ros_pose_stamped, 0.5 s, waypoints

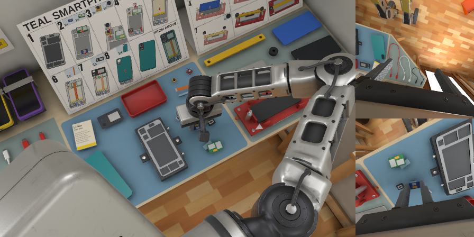R 364 -286 50, 0 0 -100, 24 97 0, 26. L 319 247 288, 0 0 -100, 0 100 0, 110. Base. Camera 72 -38 981, 33 -21 -92, -54 -84 0
right_pose: {position: {x: 0.3637, y: -0.2859, z: 0.0501}, orientation: {x: 0.122, y: 0.992, z: 0.001, w: 0.001}}
right_gripper: {position: 0.0263}
left_pose: {position: {x: 0.3187, y: 0.2474, z: 0.2881}, orientation: {x: 0.000, y: -1.000, z: 0.000, w: 0.000}}
left_gripper: {position: 0.1100}
base: {forward: 0.0000, left: 0.0000, turn_left: 0.000}

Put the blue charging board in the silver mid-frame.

right_pose: {position: {x: 0.3192, y: -0.1978, z: 0.0540}, orientation: {x: 0.056, y: 0.998, z: 0.000, w: 0.000}}
right_gripper: {position: 0.0230}
left_pose: {position: {x: 0.3188, y: 0.2475, z: 0.2880}, orientation: {x: 0.000, y: -1.000, z: 0.000, w: 0.000}}
base: {forward: -0.0002, left: 0.0001, turn_left: 0.000}
